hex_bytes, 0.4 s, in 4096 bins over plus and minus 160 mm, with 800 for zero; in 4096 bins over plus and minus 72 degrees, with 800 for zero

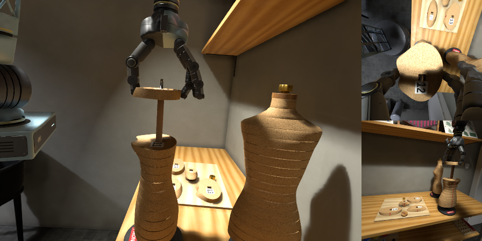R -48 9 497, -1 100 -1, 100 1 5, 98, tips 0 -64 176, 30 94 176, 0 57 178, -30 94 176. Camera 449, 1 17 98, 100 -7 0

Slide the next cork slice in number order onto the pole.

82C7FB9888046737F97418007E380080080080080082A802800800800
